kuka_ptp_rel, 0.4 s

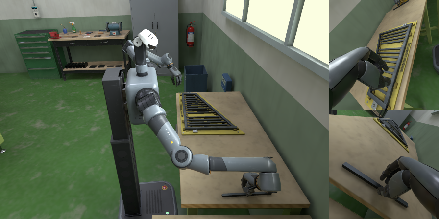R joints 25 53 -4 63 92 -99 -95, 513 -467 36, 0 6 -100, 5 100 6, 18, tips 17 29 124, 25 64 125, 6 65 125, -13 40 67. L joints 75 137 -117 102 -24 60 71, 302 522 178, 4 -3 -100, -64 77 -5, 18, tips 17 -29 124, 25 -65 125, 6 -64 125, -13 -40 67. Torso joints 706. Base. Camera 89 -1129 909, 6 86 -51, 100 -9 -4

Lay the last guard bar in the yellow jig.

R: PTP_REL {A1 0.70, A2 -1.35, A3 -1.10, A4 -2.98, A5 -1.14, A6 1.18, A7 -2.36}
R: GRIP(18.3)
